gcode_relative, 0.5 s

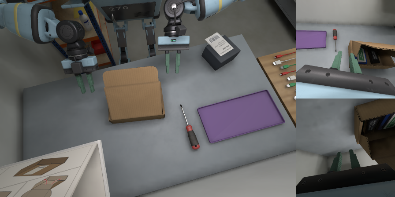R 551 -176 147, 71 1 -70, -1 100 0, 24. L 510 158 163, 81 -7 -58, -12 -99 -4, 24. Base. Camera 801 62 703, -32 -1 -95, 8 100 -4

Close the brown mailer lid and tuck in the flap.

T1 G91 G1 X31.1 Y-4.9 Z-11.1 A-2.5 B5.0 C28.5 S84.2
T2 G91 G1 X21.0 Y-40.2 Z87.4 A11.9 B7.3 C-29.5 S0.1
